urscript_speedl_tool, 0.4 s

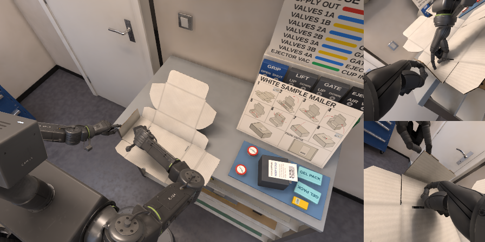R -264 1017 566, -5 99 11, -39 -12 91, 0, tips 27 65 79, 24 94 101, 4 33 53, -8 32 49, -18 31 46. L -390 971 573, 25 94 22, -74 33 -59, 0, tips 28 -66 80, 23 -93 101, 4 -34 53, -9 -32 49, -19 -32 46. Base. Camera 1838, -4 84 55, 100 5 0

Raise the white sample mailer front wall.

speedl(in_tool([0.000, 0.000, 0.000, 0.00, 0.00, 0.00]), a=5) # right
rq_move(255) # right
set_thumb([0.000, 0.000, 0.000]) # right
set_index([0.000, -0.003, 0.000]) # right
set_middle([0.000, 0.000, 0.000]) # right
set_ring([0.000, 0.000, 0.000]) # right
set_little([0.000, 0.000, 0.000]) # right
speedl(in_tool([-0.090, 0.044, -0.088, -0.05, 0.01, -0.05]), a=5) # left
rq_move(253) # left
set_thumb([0.000, 0.000, 0.000]) # left
set_index([0.003, -0.001, 0.001]) # left
set_middle([0.000, 0.000, 0.000]) # left
set_ring([0.000, 0.000, 0.000]) # left
set_little([0.000, 0.000, 0.000]) # left
set_base([0.000, 0.000, 0.000])
